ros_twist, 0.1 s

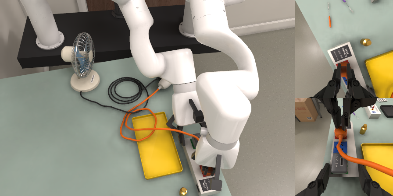R 654 199 43, 74 8 -67, 11 -99 0, 63. L 774 218 82, 11 -3 -99, -27 -96 0, 13. Camera 1047 13 818, -59 6 -81, 11 99 -1

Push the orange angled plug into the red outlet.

right_twist: {linear: {x: 0.000, y: 0.000, z: 0.010}, angular: {x: 0.00, y: 0.00, z: 0.00}}
right_gripper: {position: 0.080}
left_twist: {linear: {x: 0.010, y: -0.001, z: 0.025}, angular: {x: 0.00, y: 0.00, z: 0.00}}
left_gripper: {position: 0.013}
